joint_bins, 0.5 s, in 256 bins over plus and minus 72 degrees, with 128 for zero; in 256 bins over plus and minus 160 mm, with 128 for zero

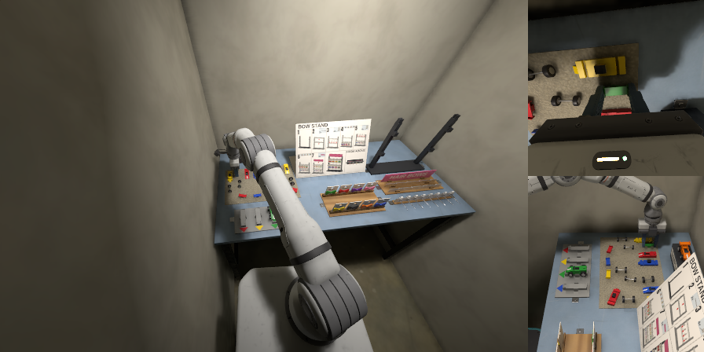R joints -22 68 55 0 58 -72, 721 268 820, -1 0 -100, 100 7 -1, 39. Torso joints 532. Base. Head -3 48. Camera 3 146 1562, 67 -4 -74, -5 -100 0

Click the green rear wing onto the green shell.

131 98 175 128 111 167 67 128 128 128 128 128 128
